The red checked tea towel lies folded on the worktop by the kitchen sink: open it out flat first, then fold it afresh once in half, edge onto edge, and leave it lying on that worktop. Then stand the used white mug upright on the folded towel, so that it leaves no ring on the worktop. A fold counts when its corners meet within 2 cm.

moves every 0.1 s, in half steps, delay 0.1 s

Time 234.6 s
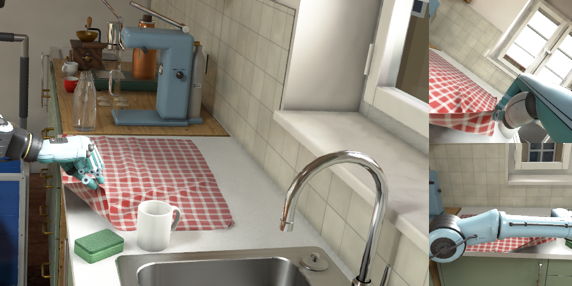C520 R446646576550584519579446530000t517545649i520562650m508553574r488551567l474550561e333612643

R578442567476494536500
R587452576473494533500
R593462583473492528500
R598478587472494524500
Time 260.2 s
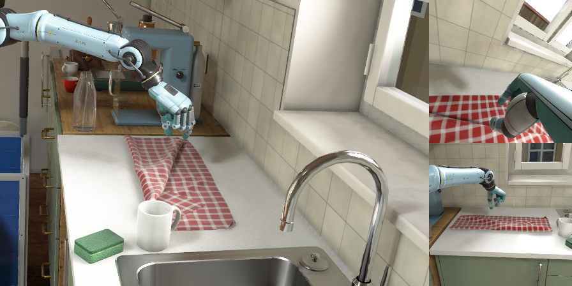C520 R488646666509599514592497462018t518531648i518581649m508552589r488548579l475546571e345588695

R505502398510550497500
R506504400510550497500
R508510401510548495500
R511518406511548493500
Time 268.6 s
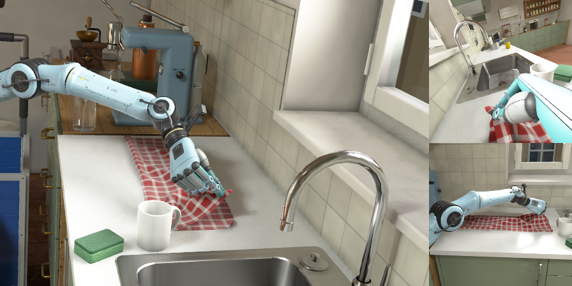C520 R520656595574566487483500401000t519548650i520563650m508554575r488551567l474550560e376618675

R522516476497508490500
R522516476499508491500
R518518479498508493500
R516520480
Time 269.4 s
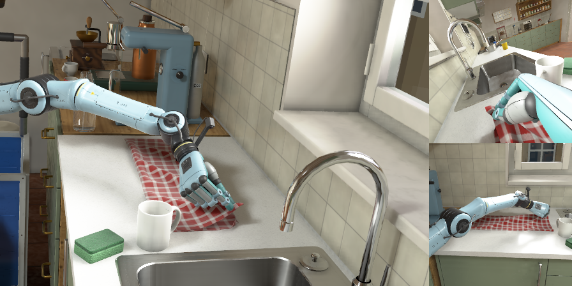C520 R526662589576562481476500403000t519548650i520563650m508554575r488551567l474550560e384629671

hold
R499502497498500499500
hold
R496500501
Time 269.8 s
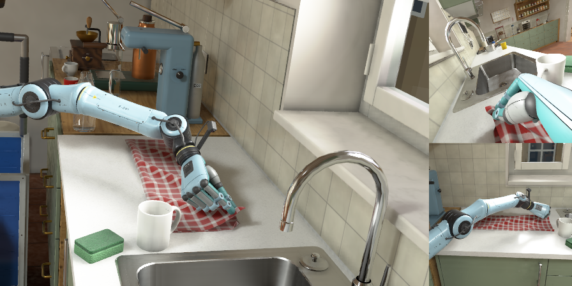C520 R527663588576561481475500403000t519548650i520563650m508554575r488551567l474550560e385630671

hold
hold
R497508501501500504500
R497516503504500508500
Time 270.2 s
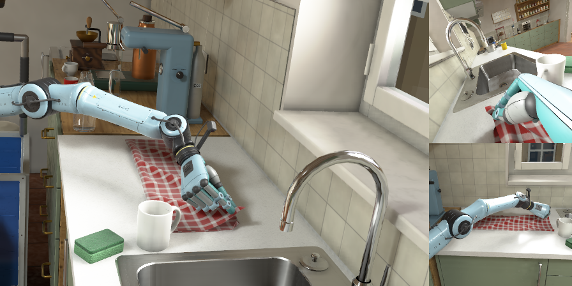C520 R527663588576562480475500403000t519548650i520563650m508554575r488551567l474550560e385630671

R496522505504500512500
R496522505504500512500
R496520505502500511500
R496522505502500511500
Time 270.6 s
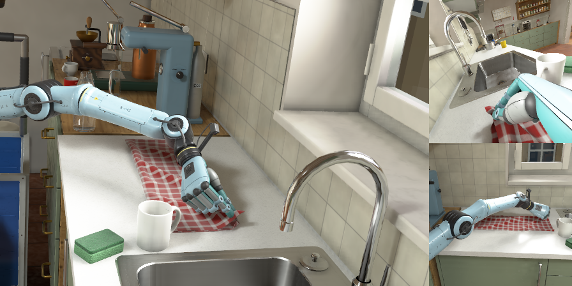C520 R527667589572567482475500403000t519548650i520563650m508554575r488551567l474550560e387632671

hold
R495508502
hold
hold
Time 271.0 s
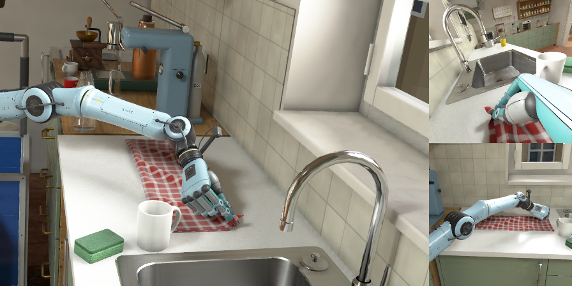C520 R526669589570569482475500403000t519548650i520563650m508554575r488551567l474550560e387633671

hold
Rt500514495i502488496m500500501l500500501
Rt500501498i500499499m500498506r500498505l500500503
Rt499488499i498513500m500499507r500496507l501498508
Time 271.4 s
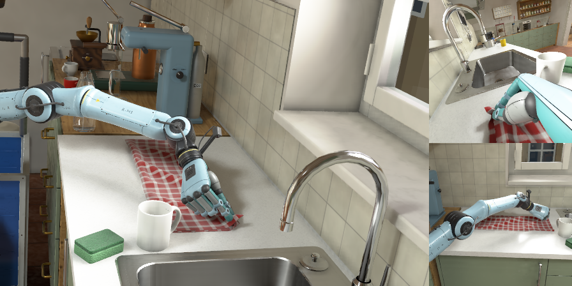C520 R526669589570569482475500403000t519546650i520562650m508553577r488551568l474550562e387632671

Rt499485498i498518499m500498510r500498506l501497508
Rt499486499i498518499m500500507
Ri499509499m500499504r500500502l501499503
Rt500498500m500500502r500500502
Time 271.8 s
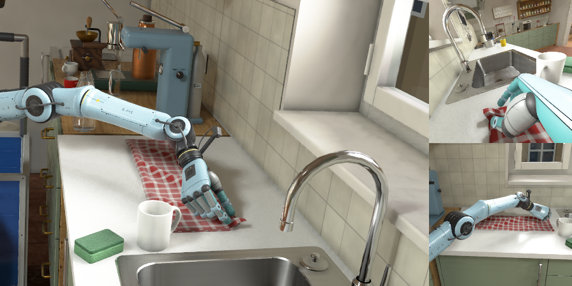C520 R526669589570569482475500403018t518531648i518581649m508552587r488548575l474547570e387632671

Rr500500502
Rr500500502
Rr500500502
Rr500500502
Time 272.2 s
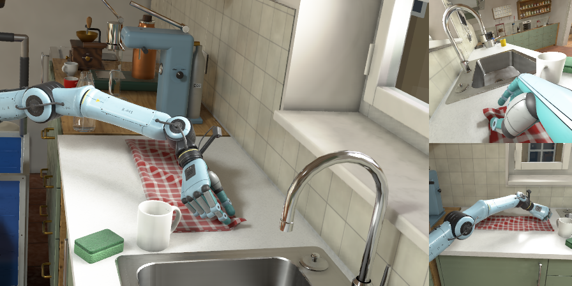C520 R526669589570569482475500403018t518531648i518581649m508552588r488548577l475546571e387632671

hold
R496492501
R493474502500498500500
R490456505500494500500
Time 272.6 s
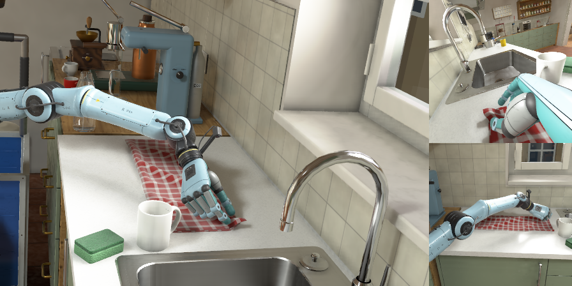C520 R526668589570569482475500403018t518531648i518581649m508552588r488548578l475546571e387632671

R484446509500492500500
R476450519501486504500
R466456535500478511500
R456462546501468515500
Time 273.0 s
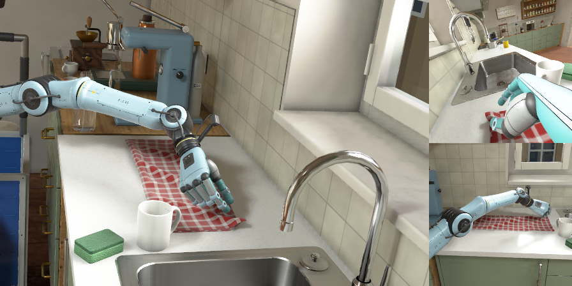C520 R524660592569571487482499402018t518531648i518581649m508552588r488548578l475546571e383625672

R450464554502464518500
R451468552503466516500
R458476546503470514500
R468484535502478511500
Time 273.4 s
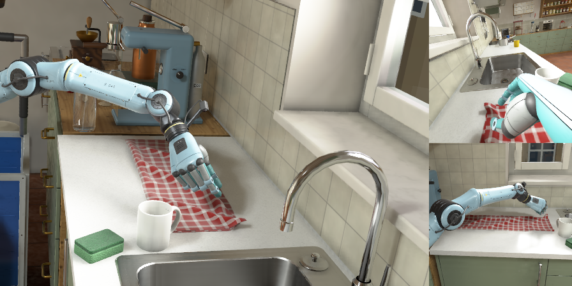C520 R516654601564577500501499400018t518531648i518581649m508552588r488548578l475546571e373613675

hold
hold
hold
hold
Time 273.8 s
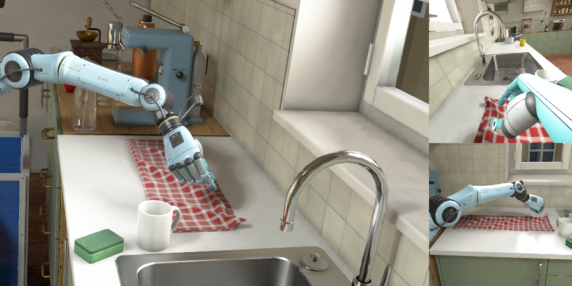C520 R514653604561579504507500400018t518531648i518581649m508552588r488548578l475546571e371610675

hold
R490496516497490503500t500502500
R484492532495480507500t500501500
R476486555493470512500t501507499i501494499m500500499r500500499l500500499
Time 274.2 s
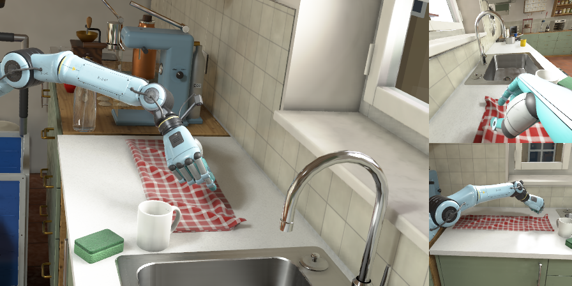C520 R514653605560579505509499400017t518532648i518581649m508552588r488548578l475546571e371610675

R472484566493462514500t500501500i500500501m500500501r500500501l500500501
R469484574492458516500i500501500r500500501
R468480576492456516500t500507498i501493498m500500499r500500499l500500499
R468482576491454518500t500499500i500499500m499500500r500500499l500500499
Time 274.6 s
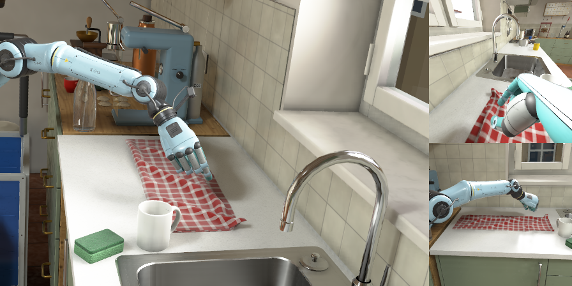C520 R509651618551585514532496405012t518536647i519578648m508551588r488548579l475546571e363602680

R468482576491454518500r500499500
R468482576491454518500i499503501r500500501l500500501
R469480578491456518500
R469482578493456519500
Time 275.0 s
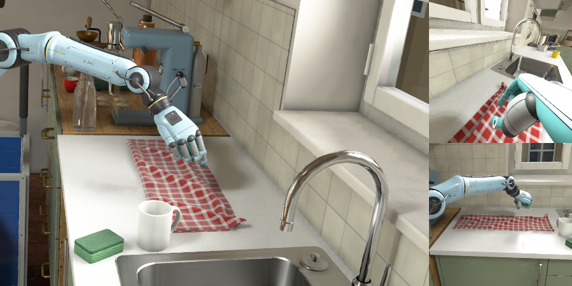C520 R504648629539590520552496415014t518534648i518578649m507551588r488548579l474546571e359598682

R471484579493454519500
R473486580492454516500l501500500
R477490581490454516500
R479494582490454511500
